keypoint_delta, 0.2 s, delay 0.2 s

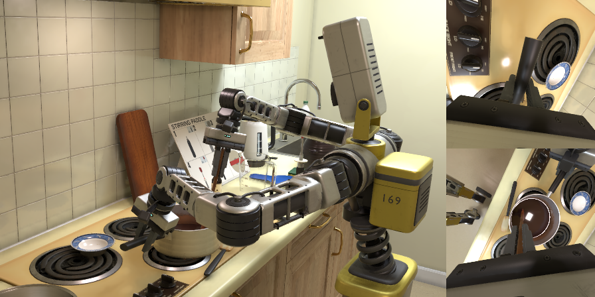R 2 433 1408, -16 97 -20, -96 -20 -19, 9. L -186 581 1246, -37 91 19, -77 -42 49, 23. Base. Camera 673, 1 25 97, 100 -4 0

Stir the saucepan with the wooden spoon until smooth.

R500500500492498499508501502 L500500500504503498495498503 B500500500
